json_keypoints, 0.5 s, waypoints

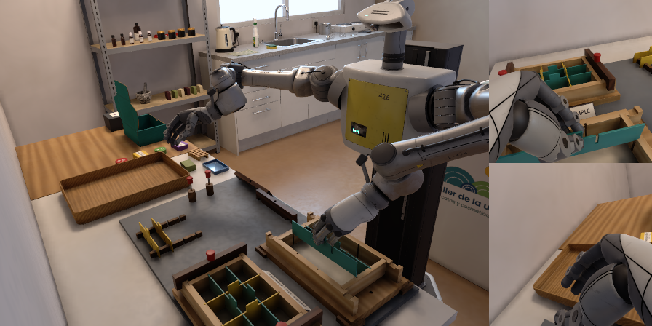R 658 -352 1023, 80 19 -57, 24 -97 0, 30, tips 15 28 134, 25 74 136, 7 74 136, -12 74 132. L 538 190 903, 6 -48 -87, -100 -6 -4, 0, tips 17 -42 134, 25 -57 135, 7 -58 135, -11 -46 60. Base. Camera 1069 687 1449, -49 -75 -43, -82 57 -6
{"right": {"points": [562.8, -375.0, 1091.3, 652.5, -327.5, 1022.6, 664.2, -375.8, 1022.5], "thumb": [14.8, 28.0, 134.3], "index": [24.9, 73.7, 135.6], "middle": [6.6, 73.9, 135.8], "ring": [-11.7, 74.1, 131.8]}, "left": {"points": [530.5, 247.6, 1007.8, 528.3, 189.0, 902.6, 548.2, 190.2, 903.5], "thumb": [17.2, -42.1, 134.0], "index": [25.3, -56.8, 135.2], "middle": [6.6, -58.3, 134.9], "ring": [-10.7, -46.5, 59.8]}, "base": [0.0, 0.0, 0.000]}

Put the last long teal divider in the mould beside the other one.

{"right": {"points": [563.1, -375.8, 1091.1, 652.7, -328.2, 1022.4, 664.5, -376.4, 1022.3], "thumb": [15.1, 27.7, 134.4], "index": [24.8, 74.0, 135.6]}, "left": {"points": [530.0, 254.3, 997.6, 527.8, 191.8, 894.7, 547.7, 193.0, 895.4], "thumb": [14.2, -51.1, 131.0], "index": [24.6, -52.2, 133.3], "middle": [6.8, -55.2, 133.0], "ring": [-10.7, -45.7, 60.5]}, "base": [0.0, 0.4, 0.000]}
